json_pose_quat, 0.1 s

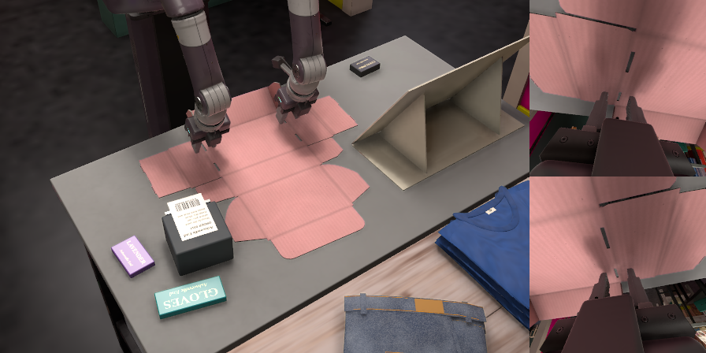R 405 -112 31, -41 0 -91, 2 -100 -1, 34. L 402 125 31, -42 -1 -91, 2 -100 0, 35. Base. Camera 1475 -463 1029, -64 31 -71, 45 90 -1
{"right": {"position": [0.405, -0.112, 0.031], "rotation": [0.001, -0.977, -0.008, 0.211], "gripper": 0.034}, "left": {"position": [0.402, 0.125, 0.031], "rotation": [0.001, 0.976, 0.009, -0.216], "gripper": 0.035}, "base": [0.000, 0.000, 0.000]}

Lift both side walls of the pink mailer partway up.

{"right": {"position": [0.405, -0.112, 0.033], "rotation": [0.000, -0.978, -0.008, 0.207]}, "left": {"position": [0.402, 0.124, 0.033], "rotation": [0.001, 0.977, 0.009, -0.212]}}
